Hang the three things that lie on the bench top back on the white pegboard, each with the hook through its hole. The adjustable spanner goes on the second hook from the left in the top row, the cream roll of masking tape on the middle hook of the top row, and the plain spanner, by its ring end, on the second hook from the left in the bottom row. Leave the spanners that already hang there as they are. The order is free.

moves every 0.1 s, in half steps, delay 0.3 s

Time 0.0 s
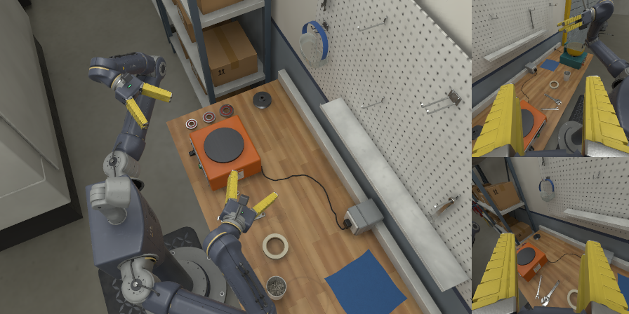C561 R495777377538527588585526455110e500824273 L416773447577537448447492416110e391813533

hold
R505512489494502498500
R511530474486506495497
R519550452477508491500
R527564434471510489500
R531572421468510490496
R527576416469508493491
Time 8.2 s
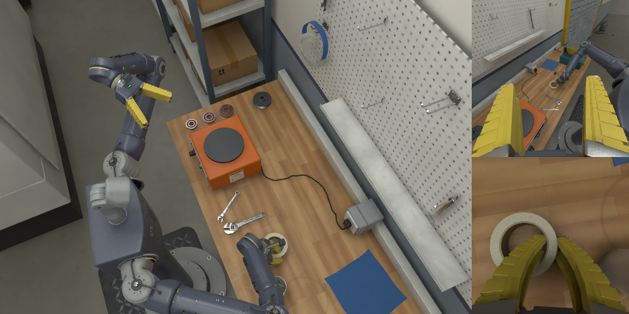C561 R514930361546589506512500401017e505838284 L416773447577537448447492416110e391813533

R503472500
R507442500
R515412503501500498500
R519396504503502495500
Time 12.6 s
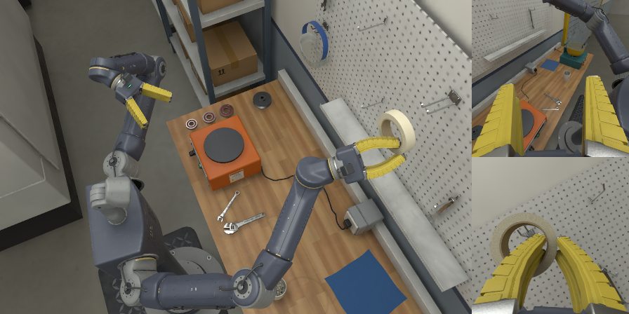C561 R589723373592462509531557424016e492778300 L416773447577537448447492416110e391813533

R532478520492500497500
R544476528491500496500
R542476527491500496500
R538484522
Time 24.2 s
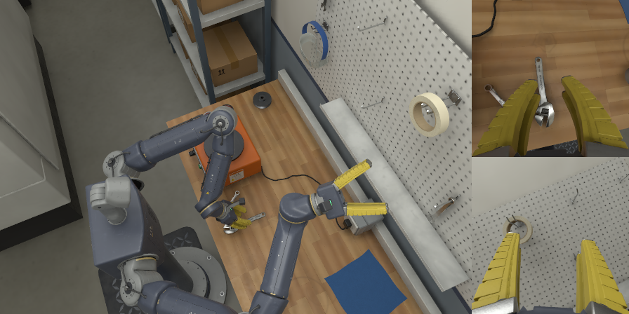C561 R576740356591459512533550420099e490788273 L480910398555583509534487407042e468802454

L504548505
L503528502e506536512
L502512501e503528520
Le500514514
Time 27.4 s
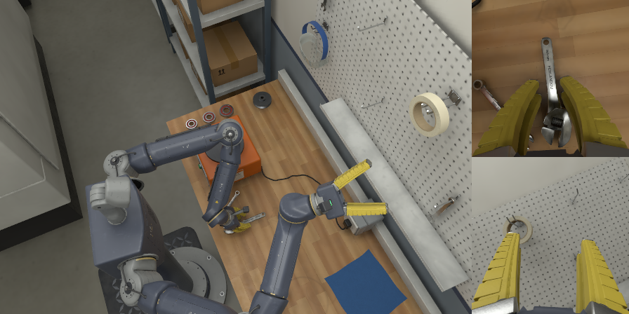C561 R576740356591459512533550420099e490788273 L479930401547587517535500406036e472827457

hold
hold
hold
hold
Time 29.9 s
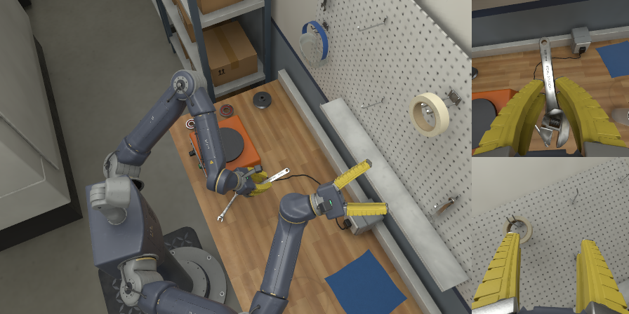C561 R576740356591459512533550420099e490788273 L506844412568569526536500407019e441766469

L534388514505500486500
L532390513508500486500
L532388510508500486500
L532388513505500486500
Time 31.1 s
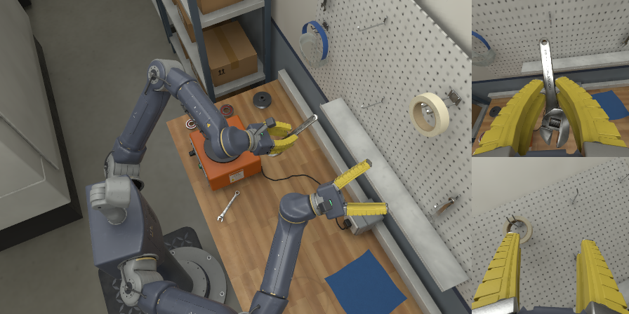C561 R576740356591459512533550420099e490788273 L527774420583544534537501407019e425751468

L532390513506500485500
L532388513506500485500
L531390512505500486500
L529396511505500486500e512494455
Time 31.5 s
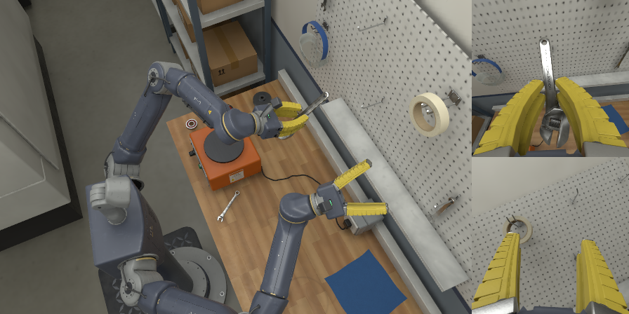C561 R576740356591459512533550420099e490788273 L534750422587535535538500407019e426750464

L523416509504500488500e508494461
L515442506504500491500
L508470503
L504488501501500496500
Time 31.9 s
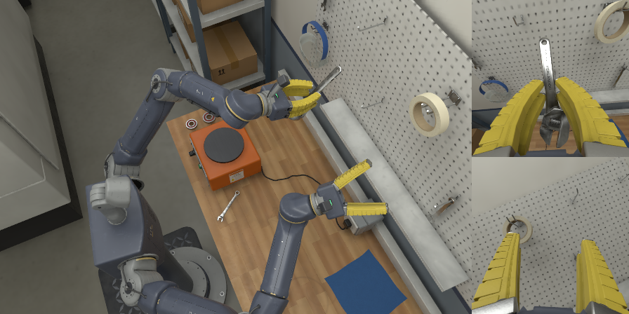C561 R577740356591459512533550420099e490788273 L541727425589526536538500407019e430749455

L500494500
hold
hold
hold
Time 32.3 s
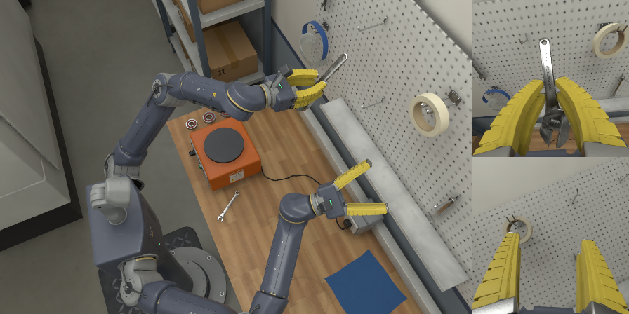C561 R577740356591459512533550420099e490788273 L543719426591521537538500407019e431749451

L508496516500500503500
L517492531499500504500
L523490543497500505500
L524490546497500505500
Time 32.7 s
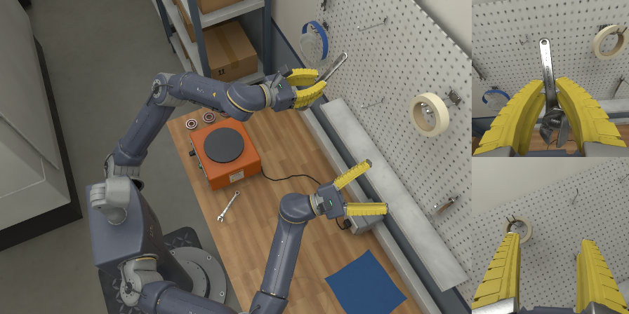C561 R576740356591459512533550420099e490788273 L543719426591521537538500407019e431749451

L525488547498500506500
L524488546499500504500
L520490538499500504500
L514494529
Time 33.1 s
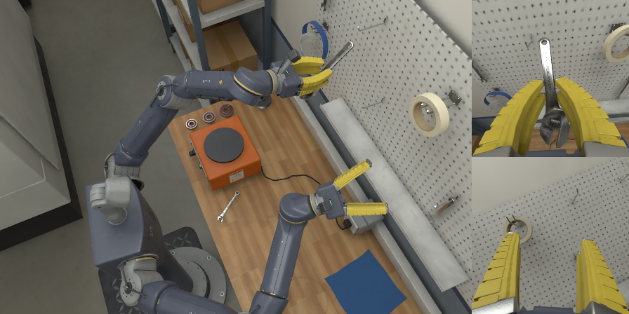C561 R576740356591459512533550420099e490788273 L548717436589526536538500407019e434751450

L508494516499498502500
hold
hold
hold
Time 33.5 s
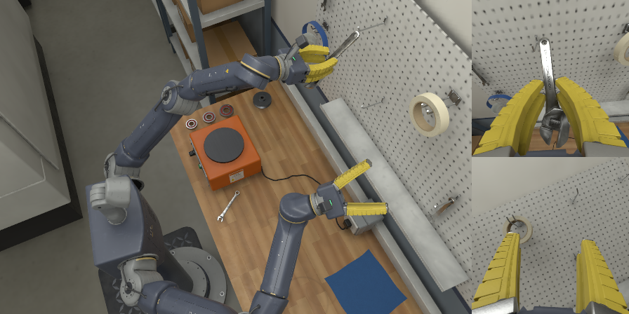C561 R577740356591459512533550420099e490788273 L552715443589529536538500407019e438754446

hold
L500498500
hold
L500500500
hold
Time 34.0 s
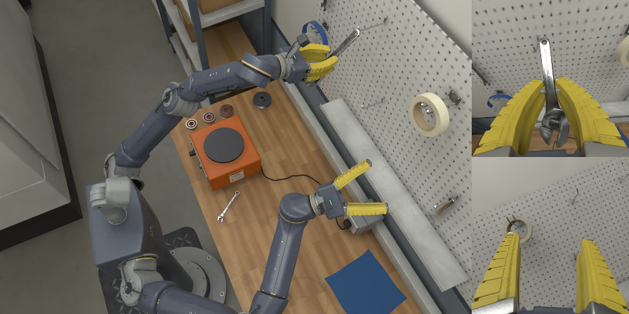C561 R577740356591459512533550420099e490788273 L552715444588529537538500408019e438754444

hold
L500500514
L499500529
L500500534
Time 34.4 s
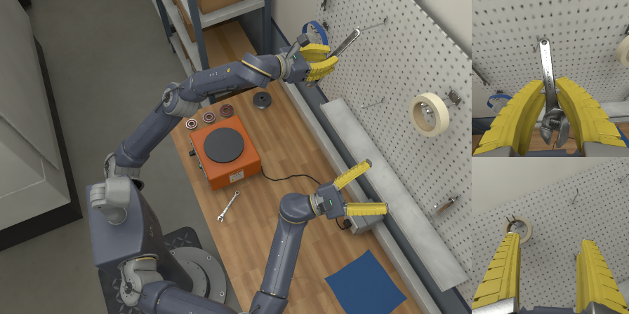C561 R577740356591459512533550420099e490788273 L552715444588529537538500408019e439754444

L502500528
L506502519
L510504517
L511504512
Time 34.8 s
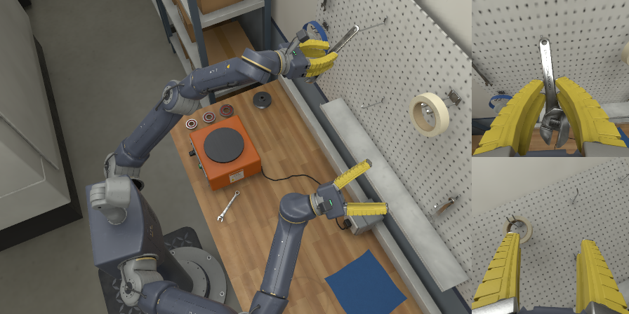C561 R577740356591459512533550420099e490788273 L552715448588529537538500408019e438754447

L510504510
L508506506
L508510503
L506510502
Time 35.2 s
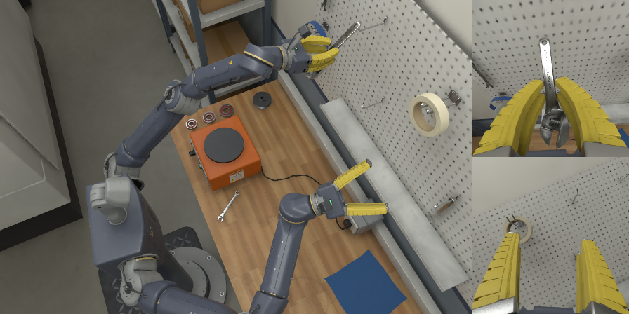C561 R577740356591459512533550420099e490788273 L554716452588529537538500408019e440756447

L506510502
L505510503
L505510503
L503510502501502498500
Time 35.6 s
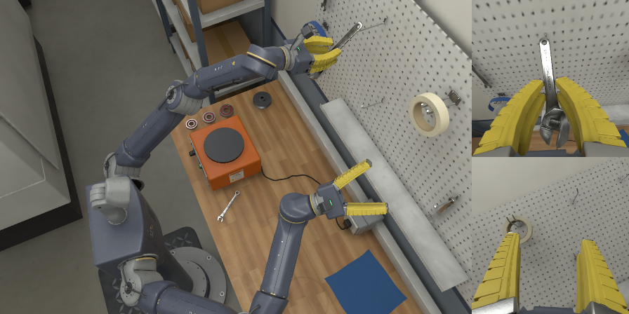C561 R577740356591459512533550420099e490788273 L556718453588529537538500408019e441757448

L503510502e493500520
L505512503501500496500e492500521
L506512502502500494500
L509514504505500489500
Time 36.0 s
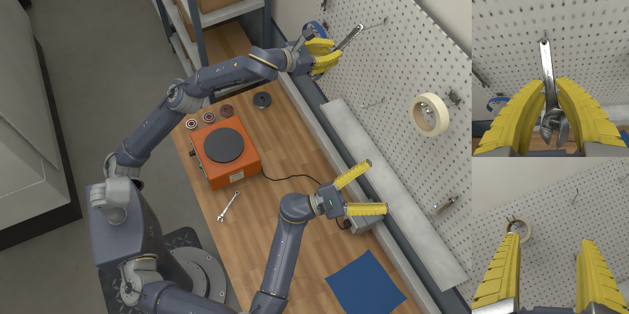C561 R577740356591459512533550420099e490788273 L557720454589529537538500408019e441758451

L513516506506500485500
L517518507508500479500
L519518508510500475500
L520516509511500474500
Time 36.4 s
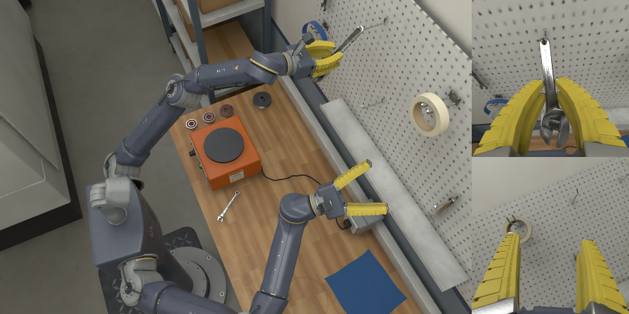C561 R577740356591459512533550420099e490788273 L559723454590523537538500408019e439758457

L522516511511502474500
L528516510512502472500
L530514514513500468500
L532514513513500468500e520532517
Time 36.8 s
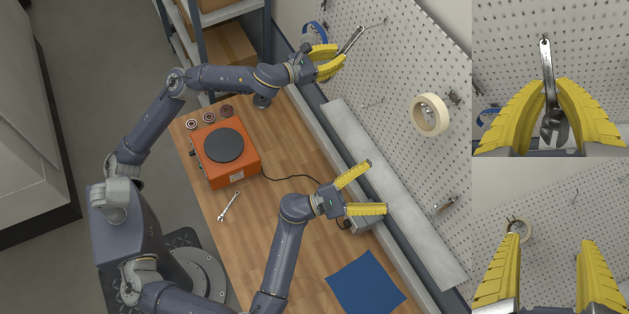C561 R576740356591459512533550420099e490788273 L563727456592505539539500408019e438762467

L532510513513500468500
L532508513514500470500
L532508513512500472500
L526506511510500475500
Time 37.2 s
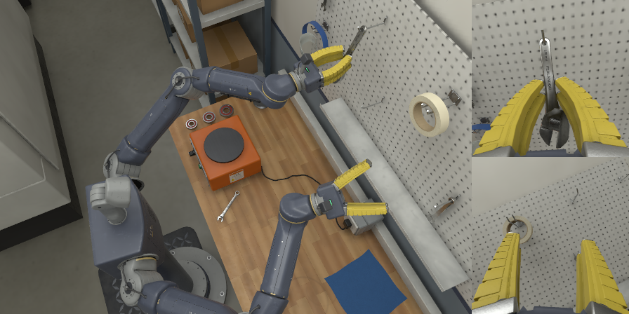C561 R577740356591459512533550420099e490788273 L569730459591481537538499408019e441768472

L519504508508500481500
L514502505506500487500
L509502504504500491500
hold
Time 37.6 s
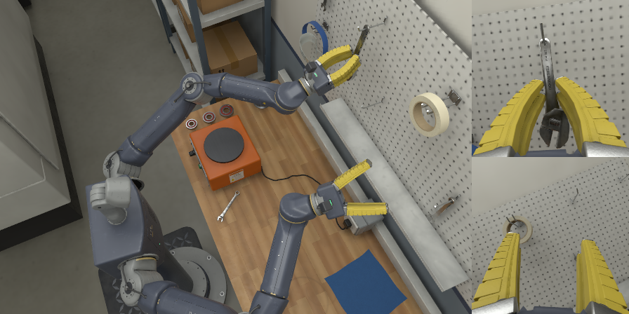C561 R577740356591459512533550420099e490788273 L576732461585461535538499407019e448777472

L502500501
L500500500
hold
L500500500500500500521
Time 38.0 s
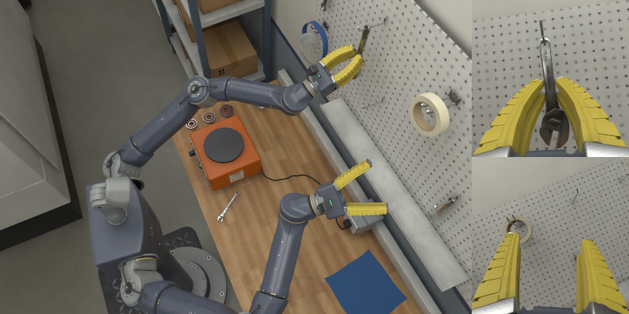C561 R577740356591459512533550420099e490788273 L578733462582453533538500407019e451781472

hold
hold
hold
hold
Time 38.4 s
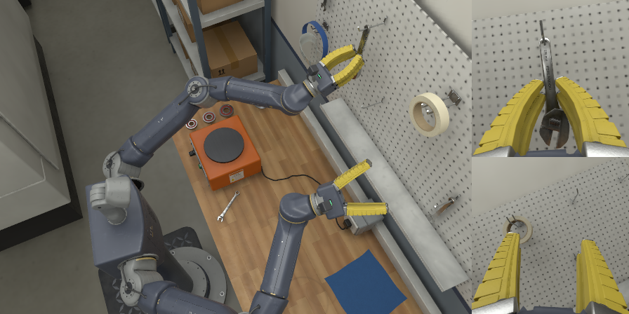C561 R576740356591459512533550420099e490788273 L578733462582453534538500407019e451781472

hold
hold
hold
hold
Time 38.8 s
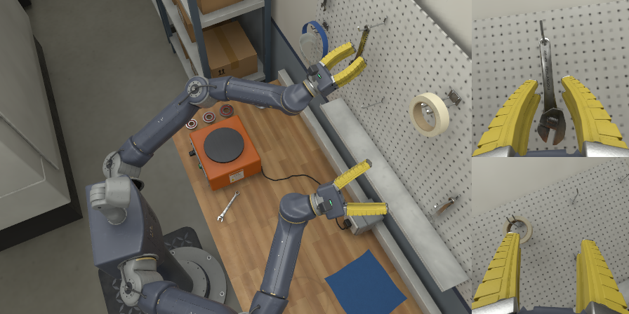C561 R576740356591459512533550420099e490788273 L578732462582453534538500407042e451781472

hold
L475504490
L451508480
L431510473
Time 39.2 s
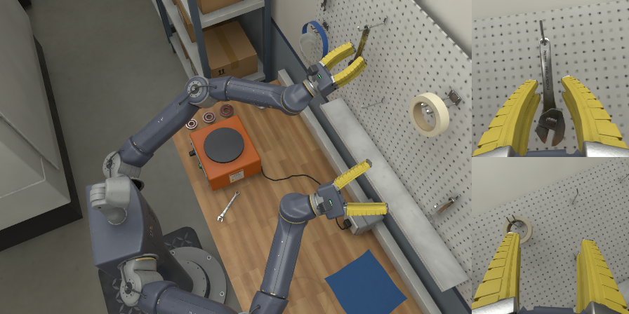C561 R576740356591459512533550420099e490788273 L578732462582454534538500407042e451781472

L423514468e459486547
L413522463
L408532464499498502500
L414552469495496507500
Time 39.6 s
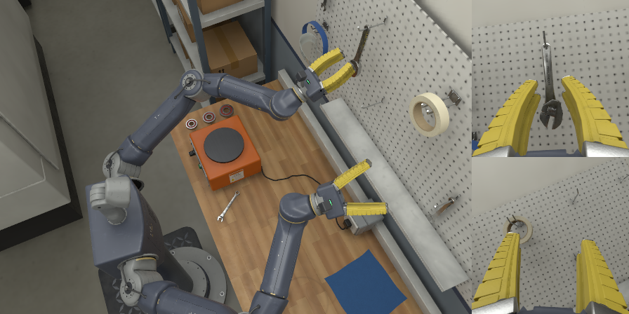C561 R576740356591459512533550420099e490788273 L567735458582454533538500407042e446780479

L425572474490494510497e484514533
L439588482487494515500e496520524
L449598489485492518500e505528518
L456602493483490520500e512534514
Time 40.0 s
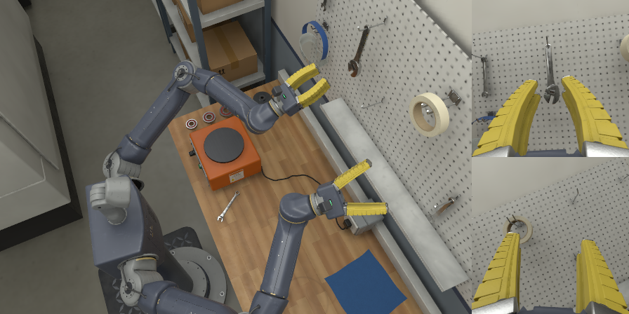C561 R576740356591459512533550420099e490788273 L549744450583457536539499408042e439780489

L457602492483490520497e517534507
L457604492482490522500e519536504
L457606492481490521500e520538502
L457604492481490521500e523538499
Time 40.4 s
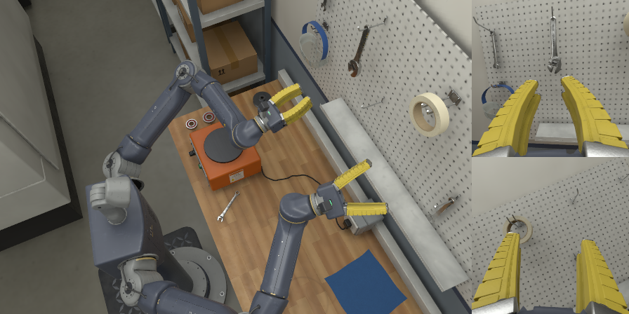C561 R576740356591459512533550420099e490788273 L538764448586472544544495410039e439785494

L457604492482490522497e522536496
L457604492482490522500e521530495
L458606490482490522500e515512489
L458606490482490522500e499466480
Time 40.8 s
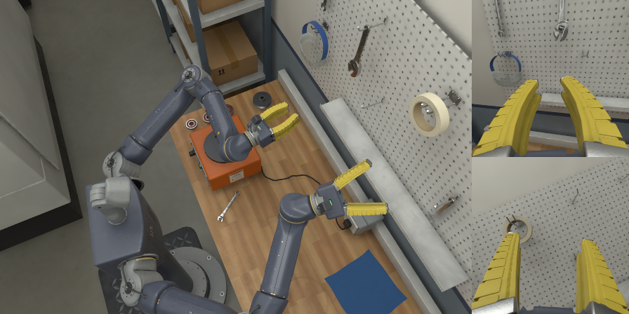C561 R576740356591459512533550420099e490788273 L528786446585491551550490414038e443793495

L456604489482490522497e486428468
L454602492482488522500e490434466
L456604493481490523500
L457606492480490525500
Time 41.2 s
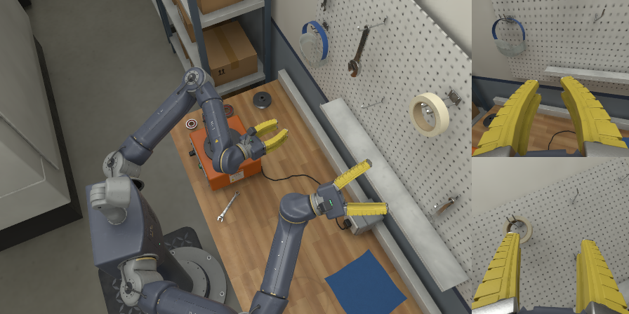C561 R577740356591459512533550420099e490788273 L519808444582510556557488419036e445794493

L455604491481490523497
L456602489482490522500
L461604490481490523500e522524489
L462606488481492523500e525538496
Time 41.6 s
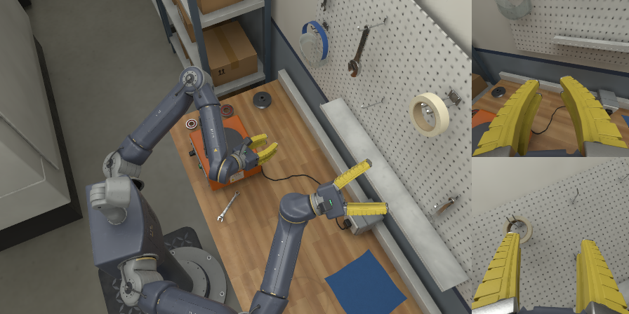C561 R576740356591459512533550420099e490788273 L509830443575530559565487425035e444785487

L464606489481492523500e526544498
L464604489482490522500e526548498
L464604489482490522500e526558501
L460604487481492521500
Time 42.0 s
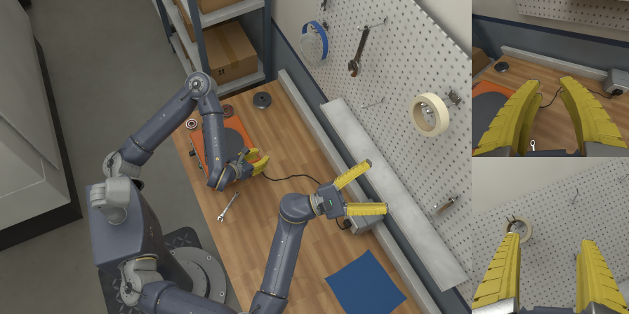C561 R577740356591459512533550420099e490788273 L501853440565549558571489430034e449789484

L458604487481492521500
L455602491482492522500e515572513
L453600491482492522500e512580518
L449598493483492520500e507582522
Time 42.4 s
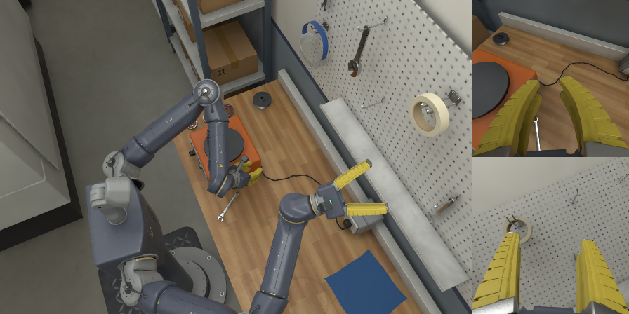C561 R576740356591459512533550420099e490788273 L493875438552565555577491437034e454800484

L446598494483492520500
L449598496483492520500
L456592501486494517500
L469584510489496512500e483586532
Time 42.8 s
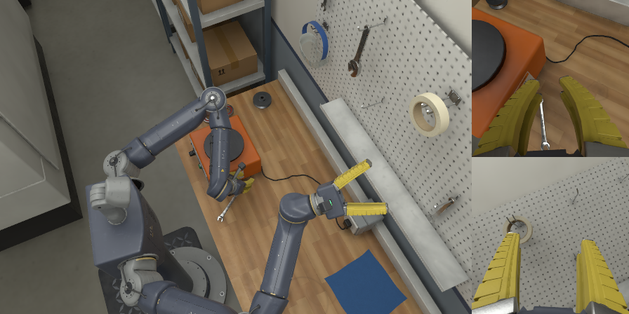C561 R576740356591459512533550420099e490788273 L482896436538578549582496442034e457816487

L480574518493498507500e477580533
L492558521e478562528
L497542518e482544519
L500524510e489526512
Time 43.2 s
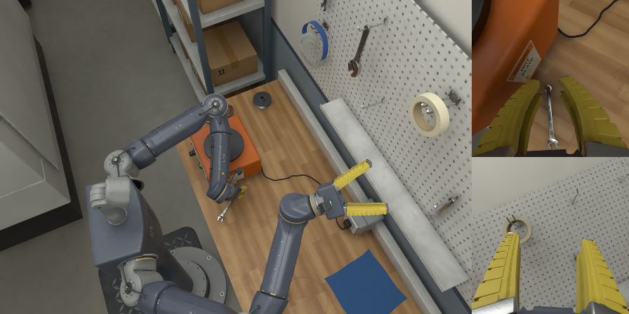C561 R576740356591459512533550420099e490788273 L474915437527586543584500446034e456834492

L501510506e494512505
hold
L500500500
hold
